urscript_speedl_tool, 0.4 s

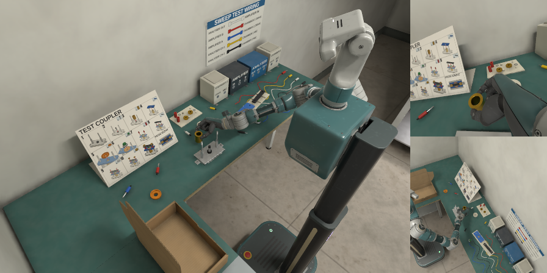R -27 1035 1002, -71 56 -43, -51 0 86, 21, tips 13 22 124, 15 71 125, 7 45 63, -10 43 56, -22 42 51. Base. Camera 1113, 0 72 69, 100 0 0

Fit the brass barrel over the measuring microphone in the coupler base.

speedl(in_tool([0.088, -0.008, -0.059, -0.57, -0.01, 0.39]), a=5)
rq_move(239)
set_thumb([0.003, 0.001, 0.000])
set_index([0.000, 0.000, 0.000])
set_middle([0.000, 0.000, 0.000])
set_ring([0.000, 0.000, 0.000])
set_little([0.000, 0.000, 0.000])
set_base([0.000, 0.000, 0.000])
